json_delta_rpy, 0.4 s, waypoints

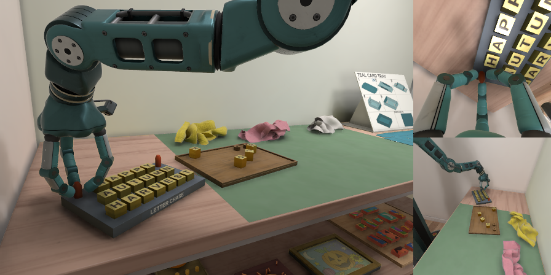R 538 262 43, 0 0 -100, -100 10 0, 19, tips 0 -18 151, 15 9 152, -16 9 152. Camera 109 419 248, 64 -72 -26, -73 -68 6

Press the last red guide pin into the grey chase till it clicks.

{"arm": {"position": {"x": -0.7, "y": -0.7, "z": 47.5}, "grip": 0.31, "thumb": {"thumb_x": 0.0, "thumb_y": -15.5, "thumb_z": 0.4}, "index": {"index_x": 14.4, "index_y": 7.8, "index_z": 0.3}, "middle": {"middle_x": -13.2, "middle_y": 7.7, "middle_z": 0.4}}}
